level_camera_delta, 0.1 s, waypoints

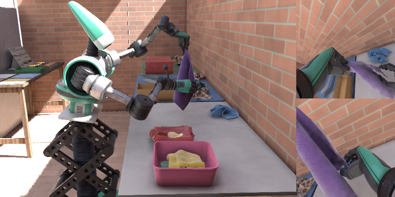R 248 401 1712, 47 40 78, 88 -18 -44, 32, tips 15 23 124, 21 70 125, 4 70 125, -13 71 122, -27 73 109. L 215 190 1759, 15 95 26, -88 25 -40, 0, tips 16 -39 125, 21 -52 126, 6 -48 126, -13 -47 122, -28 -49 110. Base. Camera 600, -1 27 96, 100 2 0

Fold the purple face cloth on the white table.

R500500499500498500501t500500500i500500500m500500500r500500500l500500500 L500499500500500500501t505460478i498523489m499511494r500500500l500499500 B500501500
